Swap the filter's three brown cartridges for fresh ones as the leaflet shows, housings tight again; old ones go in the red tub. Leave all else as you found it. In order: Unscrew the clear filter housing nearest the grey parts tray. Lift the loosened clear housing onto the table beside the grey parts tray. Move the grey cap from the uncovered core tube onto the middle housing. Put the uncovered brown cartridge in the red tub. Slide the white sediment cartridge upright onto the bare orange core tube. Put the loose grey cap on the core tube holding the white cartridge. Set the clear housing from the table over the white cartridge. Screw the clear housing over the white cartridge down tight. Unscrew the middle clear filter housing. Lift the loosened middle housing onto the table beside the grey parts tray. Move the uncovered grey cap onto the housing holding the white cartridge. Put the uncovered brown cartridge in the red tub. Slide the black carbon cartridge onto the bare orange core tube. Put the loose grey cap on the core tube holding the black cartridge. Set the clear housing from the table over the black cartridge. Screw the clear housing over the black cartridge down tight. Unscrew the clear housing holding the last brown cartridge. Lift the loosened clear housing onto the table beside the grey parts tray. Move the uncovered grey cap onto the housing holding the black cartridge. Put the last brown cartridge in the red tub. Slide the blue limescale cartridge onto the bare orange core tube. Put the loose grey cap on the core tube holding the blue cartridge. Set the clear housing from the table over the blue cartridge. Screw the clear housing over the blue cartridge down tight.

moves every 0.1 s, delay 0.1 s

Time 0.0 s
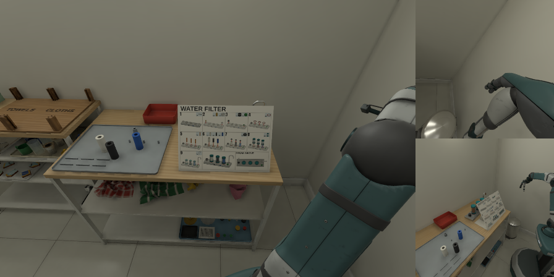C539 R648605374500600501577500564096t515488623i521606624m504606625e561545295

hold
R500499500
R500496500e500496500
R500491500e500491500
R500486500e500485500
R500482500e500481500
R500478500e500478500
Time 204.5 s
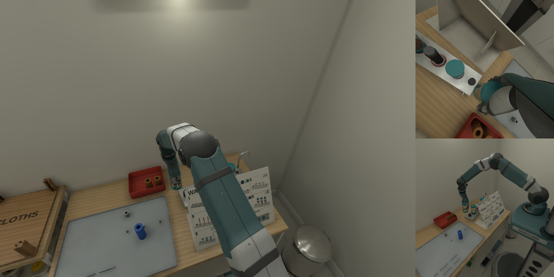C539 R464677412484580558521560423068t515543625i523623615m504629620e500574334

R561490525500512500500
R562495526500513500500
R562499525500513500500
R561500525500512500500
R553501521500510500500
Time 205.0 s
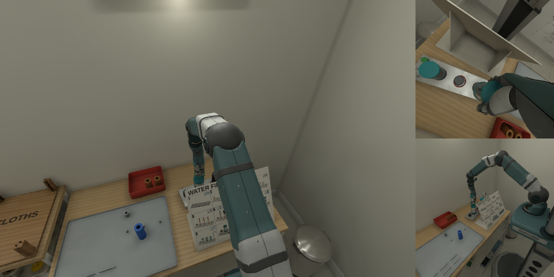C539 R496673425498580560503560420068t515543625i523623616m504629620e515575340

R542503517500508500500
R526506510500506500500
R512508505
R503505501
R500502500
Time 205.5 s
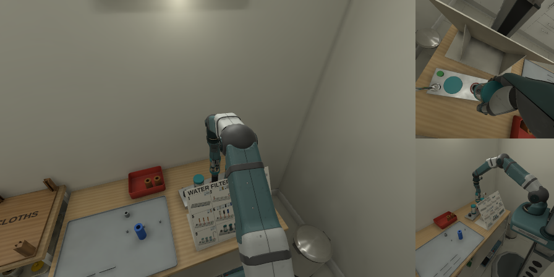C539 R512675431504580560495560420068t515543625i523623616m504629620e520579343

hold
R500500500
R500502500
R500511499497500500500
R500523499495500499500
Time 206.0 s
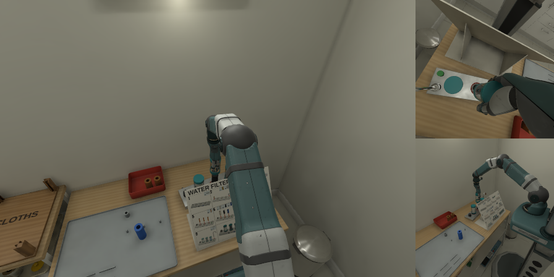C539 R512677431504581559495559420068t515543625i523623616m504629620e520580344

R500535500
R500543500
R500543499
R500539499500500500500
R500529500
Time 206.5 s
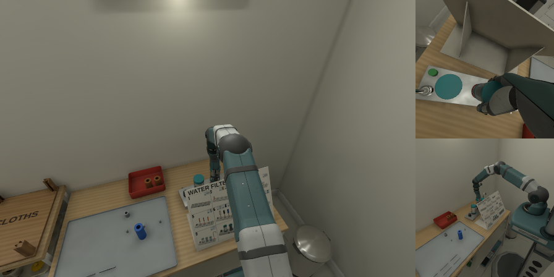C539 R512697431505583556495556418068t515543625i523623616m504629620e519593350

R501519500500503500500
R503509498500517499500
R505503497501534499500
R507502495502549498500
R508502493502558498500
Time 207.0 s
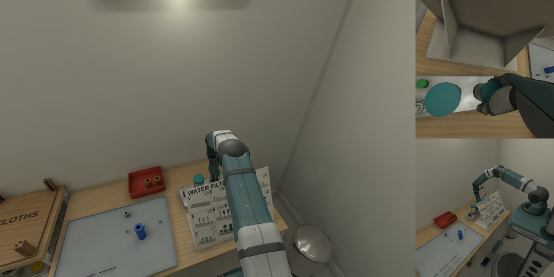C539 R515702430528582550463557427069t515542625i523623616m504629620e519598351

R507502491503562498500
R506502490503562499500
R504502489503562499500
R502502488502563499500
R499502488502563500500
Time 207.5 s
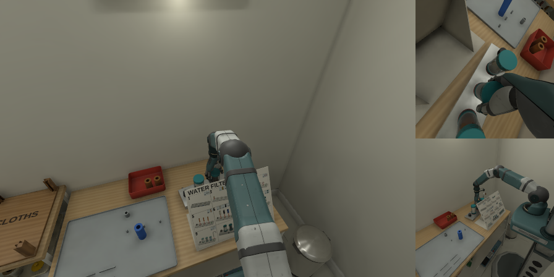C539 R519702423560580499420560499070t515541625i524624615m504630619e521598352

R496502489501563500500t499508498m500498501
R494502491500563500500m499497502
R492502493500562500500t498509497m499495502
R491502495500563500500t497510496m499495502
R491501497499563500500m499495502
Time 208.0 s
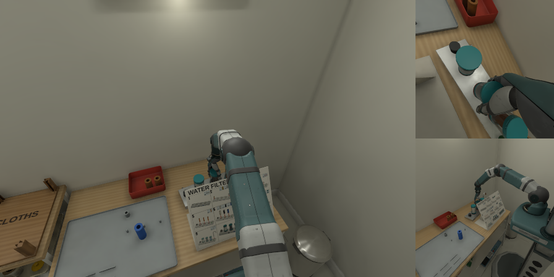C539 R514702416528580448463559571070t513541625i524623615m504628620e522595351

R490501500499563500500
R490501502499563500500
R491501504499564500500
R493501506498564500500
R494501508498563500500
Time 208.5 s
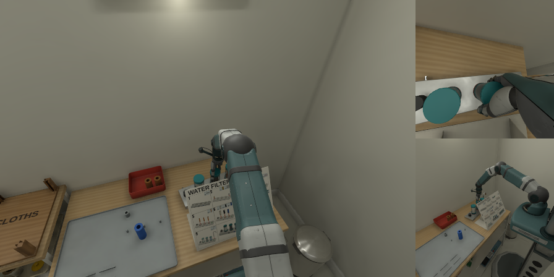C539 R506702417465581452546559566069t512541625i525622616m503627620e523591350

R496501510499563501500
R499501511499563501500
R501501511498563501500
R503501511498563501500
R505501510499563501500
